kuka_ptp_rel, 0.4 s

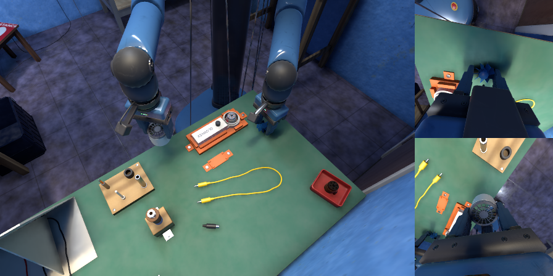R joints -16 23 75 0 -98 -164, 555 -76 131, 0 0 -100, 0 -100 0, 57. L joints 0 -6 92 0 -85 138, 391 216 15, 0 0 -100, 67 74 0, 45. Torso joints 802. Base. Camera 847 152 658, -49 -15 -86, -24 97 -3

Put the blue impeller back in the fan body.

R: GRIP(47.0)
L: PTP_REL {A1 -3.97, A2 -0.65, A3 11.65, A4 -0.01, A5 -11.02, A6 3.97}
L: GRIP(42.4)
